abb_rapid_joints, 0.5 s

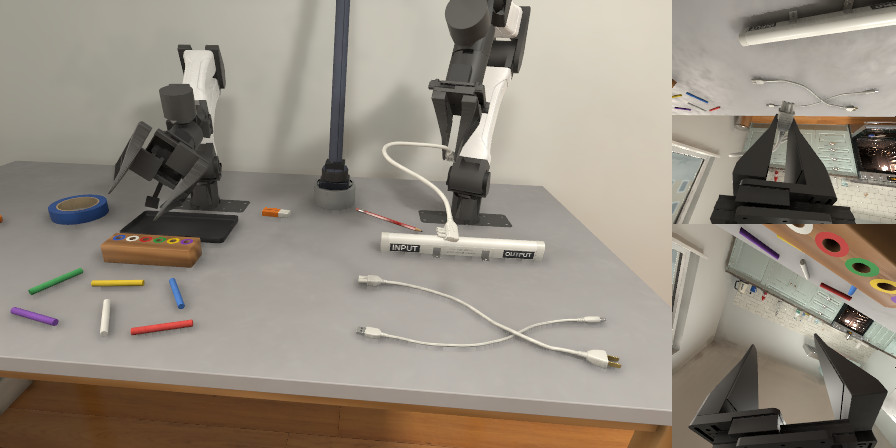R joints 12 -51 170 -18 100 -37, 349 -296 124, 98 3 -19, -14 78 -61, 75. L joints 24 -28 109 70 90 3, 251 214 200, 44 -19 -88, 36 93 -2, 16. Camera 960 76 388, -90 -7 -42, -8 100 2
T_ROB_R: MoveAbsJ [11.9,-51.0,170.0,-17.8,99.9,-36.5], vmax, fine, tool0;
T_ROB_R: g_MoveTo 75.0;
T_ROB_L: MoveAbsJ [23.9,-27.6,109.0,70.0,90.5,3.1], vmax, fine, tool0;
T_ROB_L: g_MoveTo 16.2;

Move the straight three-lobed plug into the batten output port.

T_ROB_L: MoveAbsJ [-5.9,-27.1,105.9,75.7,85.7,8.3], vmax, fine, tool0;
T_ROB_L: g_MoveTo 6.2;
